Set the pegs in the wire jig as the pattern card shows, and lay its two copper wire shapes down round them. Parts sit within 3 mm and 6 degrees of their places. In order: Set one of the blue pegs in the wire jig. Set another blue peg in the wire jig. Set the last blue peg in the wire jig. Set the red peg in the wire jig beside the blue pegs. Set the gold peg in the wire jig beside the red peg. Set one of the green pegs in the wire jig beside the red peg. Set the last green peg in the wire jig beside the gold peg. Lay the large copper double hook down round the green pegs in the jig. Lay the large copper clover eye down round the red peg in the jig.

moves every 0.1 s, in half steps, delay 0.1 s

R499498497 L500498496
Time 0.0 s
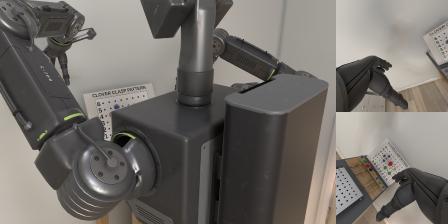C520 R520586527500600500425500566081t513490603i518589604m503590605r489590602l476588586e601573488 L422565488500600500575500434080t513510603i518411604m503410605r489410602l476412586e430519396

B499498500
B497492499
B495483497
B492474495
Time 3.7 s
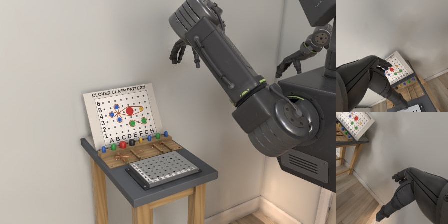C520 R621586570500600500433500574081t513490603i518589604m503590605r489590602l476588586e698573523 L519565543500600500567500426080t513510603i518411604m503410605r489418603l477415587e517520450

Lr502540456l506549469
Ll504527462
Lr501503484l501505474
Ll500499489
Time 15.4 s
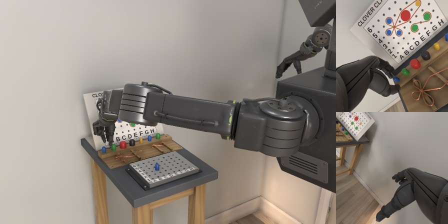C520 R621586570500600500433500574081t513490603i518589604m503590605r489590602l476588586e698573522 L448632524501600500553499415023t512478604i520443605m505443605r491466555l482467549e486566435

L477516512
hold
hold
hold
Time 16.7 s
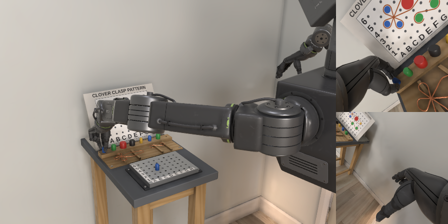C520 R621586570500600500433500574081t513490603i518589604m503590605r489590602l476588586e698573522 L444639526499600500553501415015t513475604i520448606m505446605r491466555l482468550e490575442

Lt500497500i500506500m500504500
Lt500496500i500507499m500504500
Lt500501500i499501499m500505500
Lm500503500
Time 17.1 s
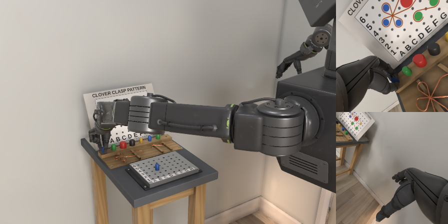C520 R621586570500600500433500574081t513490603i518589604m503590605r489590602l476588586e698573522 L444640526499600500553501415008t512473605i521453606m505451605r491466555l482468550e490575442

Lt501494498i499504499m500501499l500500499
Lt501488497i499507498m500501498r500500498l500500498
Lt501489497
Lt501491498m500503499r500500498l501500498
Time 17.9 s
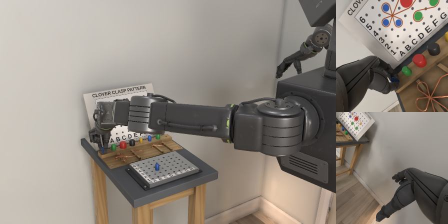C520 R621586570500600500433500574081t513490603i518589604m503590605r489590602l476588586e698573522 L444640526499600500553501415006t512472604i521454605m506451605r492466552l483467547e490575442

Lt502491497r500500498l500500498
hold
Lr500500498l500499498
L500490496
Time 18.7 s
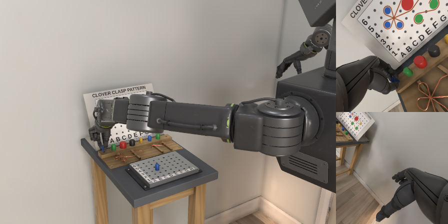C520 R621586570500600500433500574081t513490603i518589604m503590605r489590602l476588586e698573522 L444637526499600500553501415006t512472604i521454605m505452605r492466549l482466543e489573441

L573458445t503490497m500504498r500499499l500499500e472424428
L594476430499500497500t503489497i498507498
L605488422t503488497m500505498
L609496420r500499499
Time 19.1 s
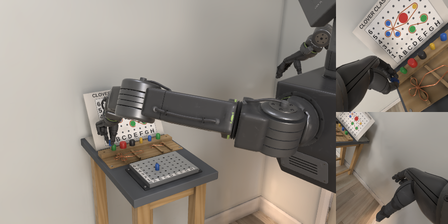C520 R621586570500600500433500574081t513490603i518589604m503590605r489590602l476588586e698573522 L454630519498600501553501415006t512472604i521454606m505452605r492465548l482465543e485561430

L609500420t502489496
L608502422e491488432
L603504426e494492439
L592510433e496500451
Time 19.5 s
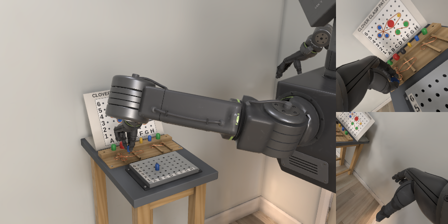C520 R621586570500600500433500574081t513490603i518589604m503590605r489590602l476588586e698573523 L472630506499600501553501415005t512471604i521454606m505452605r492464547l482465543e482557416

L576520445e497508466
L553528461
L532532477
L514528487499500497500
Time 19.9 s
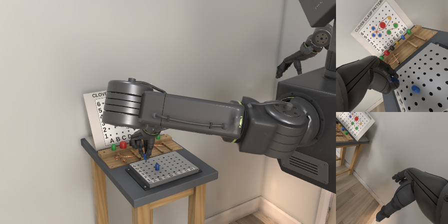C520 R621586570500600500433500574081t513490603i518589604m503590605r489590602l476588586e698573523 L485632497499600501553501415005t512471604i521454606m505452605r492464547l482465543e482557409

hold
hold
Lt501493498i498506498m500503499
hold
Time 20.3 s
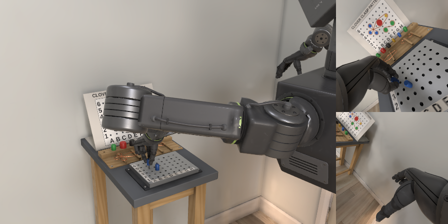C520 R621586570500600500433500574081t513490603i518589604m503590605r489590602l476588586e698573523 L487636496500600500553500415005t512471604i521454606m505452605r492464547l482465543e481559409

hold
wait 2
L500498500
hold
hold
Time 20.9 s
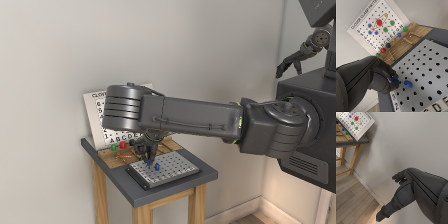C520 R621586570500600500433500574081t513490603i518589604m503590605r489590602l476588586e698573523 L487636496500600500553500415006t512472604i520454606m505452605r492464547l482465543e481559409

hold
L500500500
L500502500
L502506501
L503508499
L501510498
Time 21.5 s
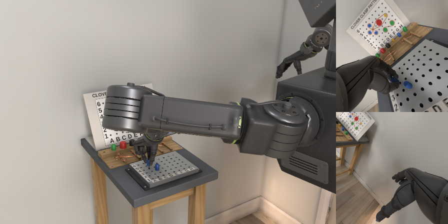C520 R621586570500600500433500574081t513490603i518589604m503590605r489590602l476588586e698573523 L487636496500600500553500415006t512472604i520454606m505452605r492464547l482465543e481560410

L501512498
L499514497
L501514498
L499512497
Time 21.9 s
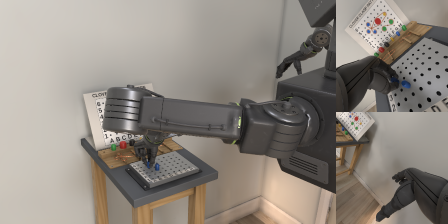C520 R621586570500600500433500574081t513490603i518589604m503590605r489590602l476588586e698573523 L487639496500600500553500415006t512472604i520454606m505452605r492464547l482465543e481561410

hold
hold
hold
L501500498
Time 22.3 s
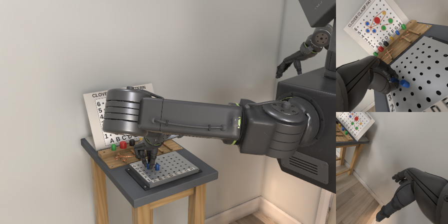C520 R621586570500600500433500574081t513490603i518589604m503590605r489590602l476588586e698573523 L487640496500600500553500415006t512472604i520454606m505452605r492464547l482465543e481562411

hold
Lt501496499i499503499m500501499
Lt501500500i500499500m500501500
Lt500501500m500499500
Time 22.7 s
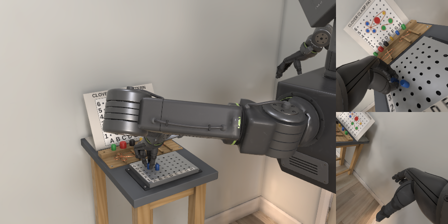C520 R621586570500600500433500574081t513490603i518589604m503590605r489590602l476588586e698573523 L487640496500600500553500415007t512473604i520454606m505452605r492464547l482465543e481562411

Lt500501500i500498500m500498500
Lt500502500i500498500m500497500
Lt500503500i500497500m500497500
Lt500503500i500496500m500497500
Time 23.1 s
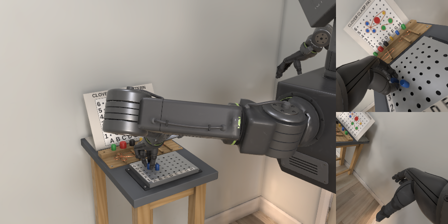C520 R621586570500600500433500574081t513490603i518589604m503590605r489590602l476588586e698573523 L487640496500600500553500415011t512475604i520451606m505449605r492464547l482465543e481562411

Lt500501500i500494499r500500501l500500502
Lt501499500m500498500r500502505l500502504
Lr500501504l501503504
L499492497i500499500r500501506l501501504
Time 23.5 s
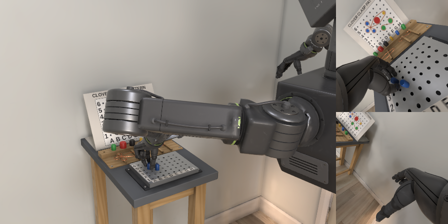C520 R621586570500600500433500574081t513490603i518589604m503590605r489590602l476588586e698573523 L487640496500600500553500415017t512476604i520446605m505446605r492465550l481466546e481562411

L499478497r500501504
L499462509l500500502
L499452530
L499456562t500503500i500498500m500497500r500500501e509470556
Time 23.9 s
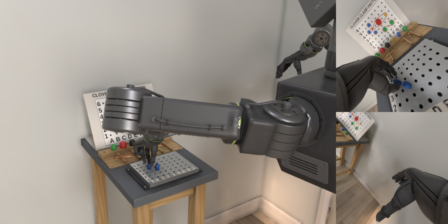C520 R621586570500600500433500574081t513490603i518589604m503590605r489590602l476588586e698573523 L487636497500600500553500415017t513475604i520445605m505446605r492466555l482467549e481561410

L498470591l500500501
L496484614
L495492624
L495496629
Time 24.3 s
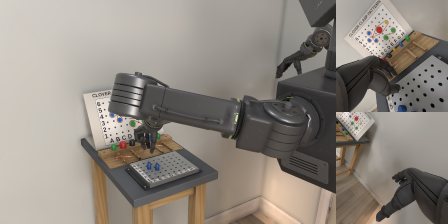C520 R621586570500600500433500574081t513490603i518589604m503590605r489590602l476588586e698573523 L486632512501600500553499415022t512478604i520443605m505443605r492466555l482467550e483557422

L495498629e543518620
L497498625e551518615
L497498621
L497500609
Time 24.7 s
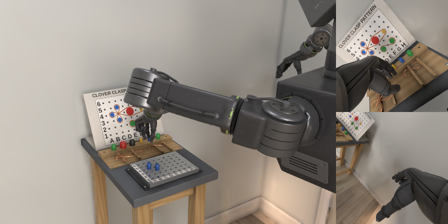C520 R621586570500600500433500574081t513490603i518589604m503590605r489590602l476588586e698573523 L485631533501600499553499415022t512478604i520443605m505443605r492466555l482467550e489559441

L496502595
L496508570
L497512545
L499514522
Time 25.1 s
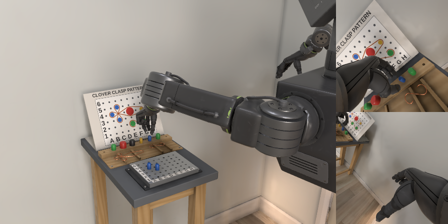C520 R621586570500600500433500574081t513490603i518589604m503590605r489590602l476588586e698573523 L484632549501600499553499415022t512478604i520443605m505443605r492466555l482467550e498565456

hold
L500504500
hold
hold
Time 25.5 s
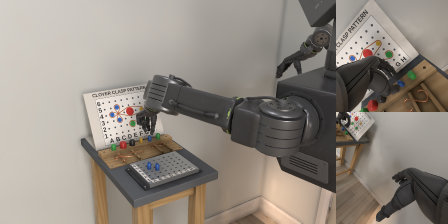C520 R621586570500600500433500574081t513490603i518589604m503590605r489590602l476588586e698573523 L484634551501600500553500415022t512478604i520443605m505443605r492466555l482467550e501568459

hold
L500508496
L500516496
L500524496
L502528497t500497500i500503500m500502500
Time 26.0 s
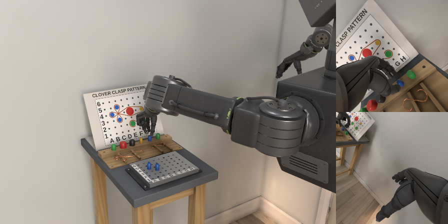C520 R621586570500600500433500574081t513490603i518589604m503590605r489590602l476588586e698573523 L484635551500600500553500415022t512478604i520443605m505443605r492466555l482467550e501568459

L502526497t500494500i500505500m500504500
L502520497m500504500
L500510496501500503500t500495500i499505500m500505500
Lt500496500i499505500m500505500
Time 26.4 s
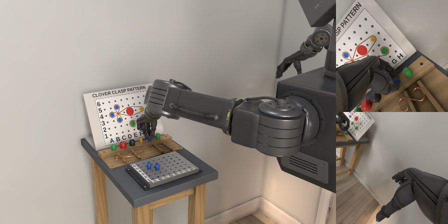C520 R621586570500600500433500574081t513490603i518589604m503590605r489590602l476588586e698573523 L485639551500600500553500415014t513474604i520447605m505446605r492466555l482467550e501571459

Lt500496500i500505500m500505500
Lt500501500i500501500m500505500
L499500497t500496499i500502499m500501499
Lt501491497i499504498m500502498r500500499l501500499
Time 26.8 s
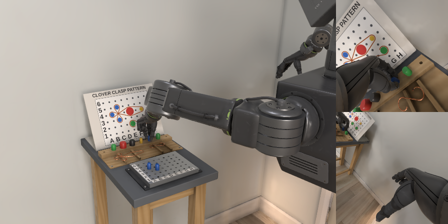C520 R621586570500600500433500574081t513490603i518589604m503590605r489590602l476588586e698573523 L485640551499600500553501415008t512472605i520451606m505451606r492466555l482467550e501571459

Lt501489497r500500497l501500498
Lt501491497m500503499
L501490498i499504499l500500498
L499474497r500500498l500500498
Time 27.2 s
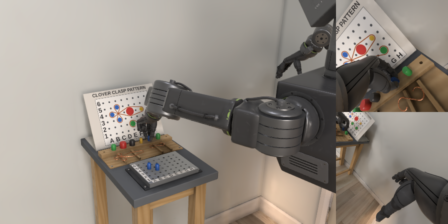C520 R621586570500600500433500574081t513490603i518589604m503590605r489590602l476588586e698573523 L484640551499600500553501415007t513471604i520451605m505450605r492466553l483467548e501571459

L500456484t501492497i499505498m500504498r500500498
L503442460m500505498r500500498l501500498e470444464
L507444425t501491498r500500498
L508460391t501490497i499505499m500505498r500500498l500500498
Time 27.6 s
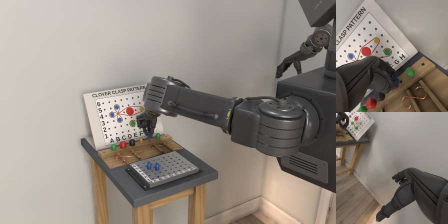C520 R621586571500600500433500574081t513490603i518589604m503590605r489590602l476588586e698573523 L485635549499600500553501415007t513470604i520451605m505450605r492466551l482467546e499567457

L510478367499500497500t501488497i499506499r500500498
L512492356i499506498l500499498
L512498356t501489496r499499499e451474381
L512502359e461484385
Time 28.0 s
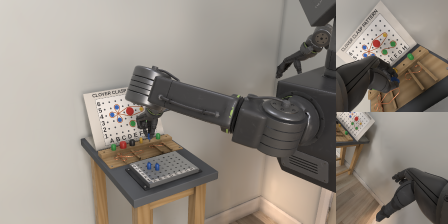C520 R621586570500600500433500574081t513490603i518589604m503590605r489590602l476588586e698573522 L486629530499600501553502415006t513470604i521452606m505451605r492467549l482467544e489558440

L513508371e471490395
L511520390
L508530419r500499499l500499499
L503534451
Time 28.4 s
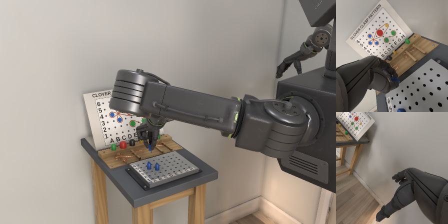C520 R621586570500600500433500574081t513490603i518589604m503590605r489590602l476588586e698573523 L488631509499600501553501415006t513470604i521452605m505451605r491466548l482466543e483556421

L502528476
L502518489
L500506496498500499500
hold
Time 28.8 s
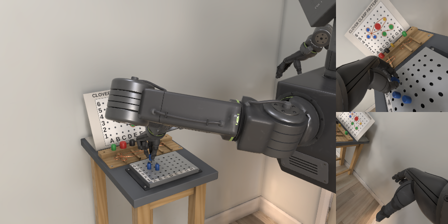C520 R621586570500600500433500574081t513490603i518589604m503590605r489590602l476588586e698573523 L488636503500600500553500415006t513470604i521452605m505451605r492465547l482465543e482558417

hold
L501500498
hold
L502502497
L502504497
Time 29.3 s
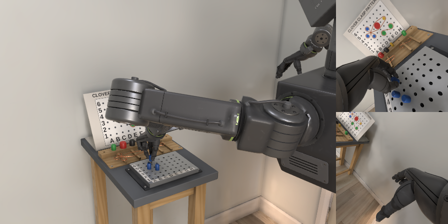C520 R621586570500600500433500574081t513490603i518589604m503590605r489590602l476588586e698573523 L488636503500600500553500415006t513470604i521452605m505451605r492465547l482465543e482558417

L502508497
L502512497
L501514498t502489496i498506498m500506497r500499500
L501514498
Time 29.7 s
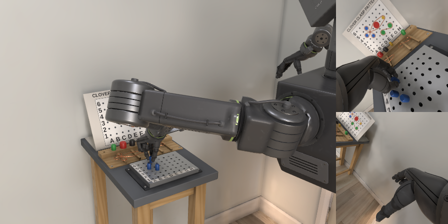C520 R621586570500600500433500574081t513490603i518589604m503590605r489590602l476588586e698573523 L489637503500600500553500415006t513470604i521452605m505451605r492465547l482465543e482559417

L501512498
L501510498
hold
hold
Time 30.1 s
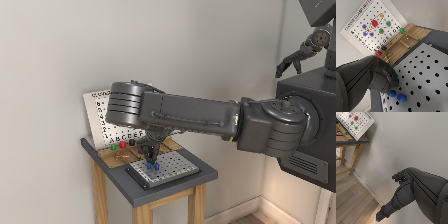C520 R621586570500600500433500574081t513490603i518589604m503590605r489590602l476588586e698573523 L489640503500600500553500415006t513470604i520452605m506451605r492464547l482465543e482561418

hold
Lt501494498i499503499m500503499
Lt500499500i500500501m500501500
Lt500501500i500499500m500499500
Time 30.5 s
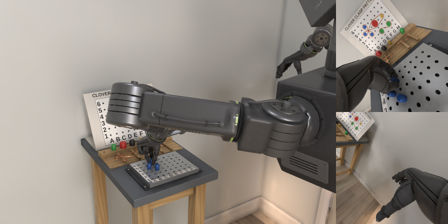C520 R621586570500600500433500574081t513490603i518589604m503590605r489590602l476588586e698573523 L489640503500600500553500415007t513471604i520452605m506451605r492464547l482465543e482561418

Lt500501500i500498500m500498500
Lt500502500i500498499m500497500
Lt500502500i500497500m500497500
Lt500502500
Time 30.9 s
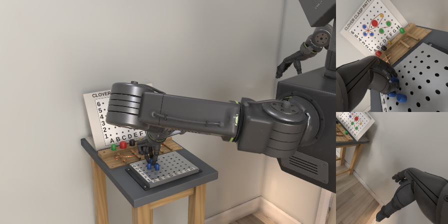C520 R621586570500600500433500574081t513490603i518589604m503590605r489590602l476588586e698573523 L489640503500600500553500415012t513473604i520449605m506448605r492464547l482465543e482561418

Li500497500r500500501l500500502
L499492497t500501500m500499500r500502505l500501503
L499478497r500501504l501502505
L493464505l500501502
L481452521r500500502l500500501e506470510
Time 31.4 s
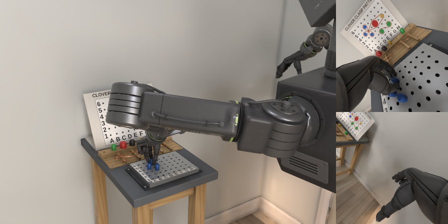C520 R621586570500600500433500574081t513490603i518589604m503590605r489590602l476588586e698573523 L489639503500600500553500415016t513475604i520446605m506446605r492466551l482466546e482561418

L460456544t500506500i500495500m500494500l500500501e509470528
L439468569t500510500i500491500m500491500r500500502e513482554
L425484586r500500502l500500501e517496570
L418492593t500505500l500500501e520512581
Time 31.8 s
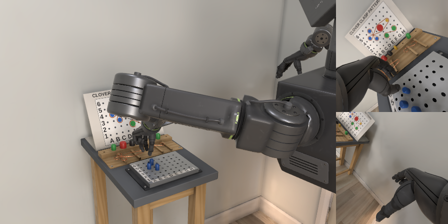C520 R621586570500600500433500574081t513490603i518589604m503590605r489590602l476588586e698573523 L483632509500600499553499415025t512480604i520441605m506441605r492466553l482467547e483556421

L418496593l500500501e524522586
L420496590r500500501l500500501e529530586
L427500582l500500501
L437502572r500501501
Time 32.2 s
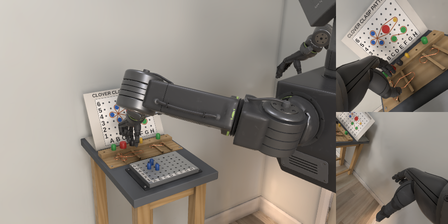C520 R621586570500600500433500574081t513490603i518589604m503590605r489590602l476588586e698573523 L470631524501600499553498415035t512485604i520437605m506437605r492466555l482467549e487559435

L453508553
L469514533l501500501
L484514516
L493510505
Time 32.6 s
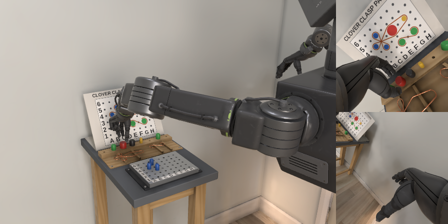C520 R621586570500600500433500574081t513490603i518589604m503590605r489590602l476588586e698573523 L461632535501600499553499415035t512485604i520437605m506437605r492467556l482467549e491566446

hold
hold
L500500496
hold
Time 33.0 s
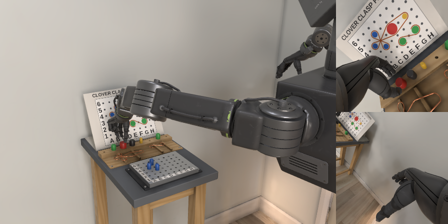C520 R621586570500600500433500574081t513490603i518589604m503590605r489590602l476588586e698573523 L460634536500600500553499415035t512485604i520437605m506437605r492467556l482467550e492568447

hold
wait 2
L501506498
L503514499
L503524499502500501500
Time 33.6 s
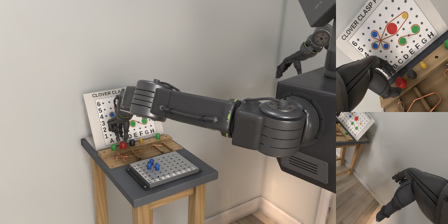C520 R621586570500600500433500574081t513490603i518589604m503590605r489590602l476588586e698573523 L460634536500600500553500415035t512485604i520437605m506437605r492467556l482467550e492568447

L502526497t500497500i500503500m500502500
L502524497t500495500i500505500m500504500
L502520497t500495500i500505500m500504500
Lt500496500i500505500m500504500
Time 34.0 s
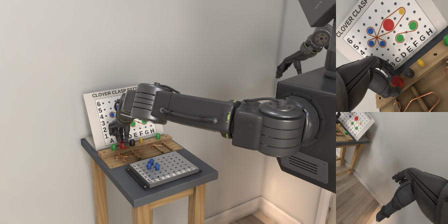C520 R621586570500600500433500574081t513490603i518589604m503590605r489590602l476588586e698573523 L460638536500600500553500415030t512483604i520439605m506439605r492467556l482467550e492570447

Lt500496500i500505500m500504500
L499500497t500496500i500505500m500504500
Lt500501500i500503500m500505500
Lt500498500i500501500m500501500
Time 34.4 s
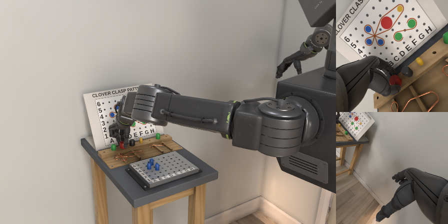C520 R621586570500600500433500574081t513490603i518589604m503590605r489590602l476588586e698573523 L460640536500600500553500415022t512479605i520445606m506444605r492467556l482467550e493571448

Lt501492498i499503499m500501499r500500499l500500499
Lt501487497i499504499m500502499r500500497l500500498
Lt501490498
Li499505499m499504499l500500498
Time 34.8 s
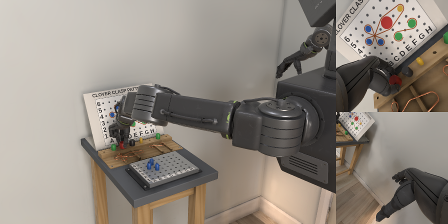C520 R621586570500600500433500574081t513490603i518589604m503590605r489590602l476588586e698573523 L460640536500600500553500415020t512477604i520445606m506444605r492467554l482467549e493571448

L500496496t501491498i499506498m499505498r500500498l501500498
L500486496r500500498
L503470495r500500498l500500498
L513452486t501490498r500500498l500500498e490460485
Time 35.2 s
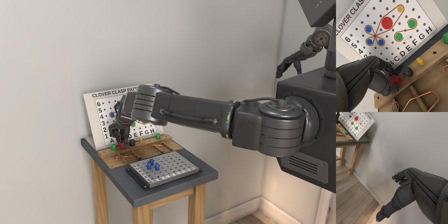C520 R621586570500600500433500574081t513490603i518589604m503590605r489590602l476588586e698573523 L460639536500600500553500415020t512478604i520446605m505445605r492467552l483467546e492571447

L529442473r500500498
L555450453r500500498l500500498
L578468434t501488497i499506499m500505499r500499498l500499498
L592484422
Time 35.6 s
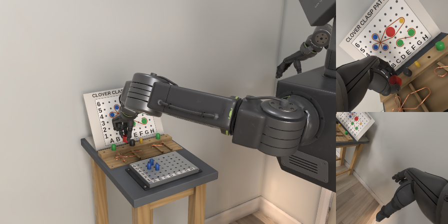C520 R621586570500600500433500574081t513490603i518589604m503590605r489590602l476588586e698573522 L466631532499600501553501415019t512478605i520446605m505445605r492467549l482467544e490562442

L599494417499500497500i499507498e474474425
L600498415m500505498r499499499l500499499e477490429
L600498415e482494436
L597500417
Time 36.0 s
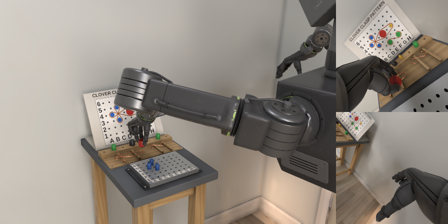C520 R621586570500600500433500574081t513490603i518589604m503590605r489590602l476588586e698573522 L482630518499600501553501415019t512477605i520446605m505445605r492466548l482465543e485556430

L591506423
L577516436r500499500
L560526449
L537532468
